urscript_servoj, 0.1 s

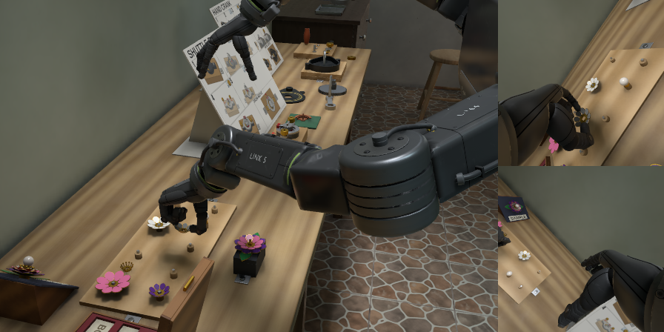R joints 119 27 -111 100 77 -67 78, 566 -56 270, 0 0 -100, 100 0 0, 81, tips 13 -10 103, 18 89 104, 3 90 105, -11 90 102, -24 88 86. L joints 76 45 -94 94 48 -47 42, 602 175 62, 8 8 -99, -93 37 -4, 14, tips 14 -21 90, 14 -58 91, 5 -37 58, -8 -34 51, -18 -34 46. Torso joints 706. Base. Camera 375 938 582, 13 -88 -45, -99 -15 1
servoj([2.0704, 0.4630, -1.9450, 1.7525, 1.3459, -1.1687, 1.3606]) # right
rq_move(0) # right
set_thumb([0.013, -0.010, 0.103]) # right
set_index([0.018, 0.089, 0.104]) # right
set_middle([0.003, 0.090, 0.105]) # right
set_ring([-0.011, 0.090, 0.102]) # right
set_little([-0.024, 0.088, 0.086]) # right
servoj([1.3330, 0.7932, -1.6492, 1.6486, 0.8387, -0.8196, 0.7394]) # left
rq_move(211) # left
set_thumb([0.014, -0.021, 0.090]) # left
set_index([0.014, -0.058, 0.091]) # left
set_middle([0.005, -0.037, 0.058]) # left
set_ring([-0.008, -0.034, 0.051]) # left
set_little([-0.018, -0.034, 0.046]) # left
set_torso([0.706])
set_base([0.000, 0.000, 0.0000])

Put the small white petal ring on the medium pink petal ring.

servoj([2.0701, 0.4623, -1.9454, 1.7515, 1.3454, -1.1686, 1.3605]) # right
servoj([1.3366, 0.9309, -1.6689, 1.9060, 0.8063, -0.8627, 0.8122]) # left
rq_move(219) # left
set_thumb([0.014, -0.022, 0.089]) # left
set_index([0.014, -0.055, 0.090]) # left
set_ring([-0.008, -0.035, 0.051]) # left
set_base([0.000, 0.000, 0.0001])
